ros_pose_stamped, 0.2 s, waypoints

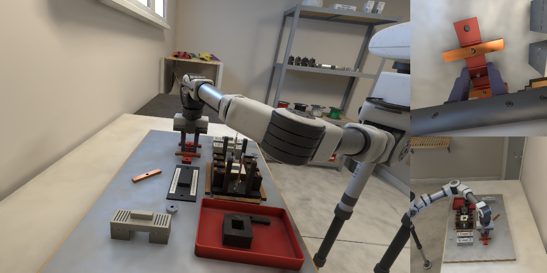R 758 -121 39, 0 0 -100, -100 -2 0, 30. Base. Camera 706 539 364, 0 -93 -38, -99 -5 10
pose: {position: {x: 0.7582, y: -0.1211, z: 0.0391}, orientation: {x: -0.715, y: 0.700, z: 0.001, w: 0.001}}
gripper: {position: 0.0296}
base: {forward: 0.0000, left: 0.0000, turn_left: 0.000}

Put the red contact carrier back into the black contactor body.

pose: {position: {x: 0.7582, y: -0.1211, z: 0.0581}, orientation: {x: -0.714, y: 0.700, z: 0.001, w: 0.001}}
gripper: {position: 0.0175}
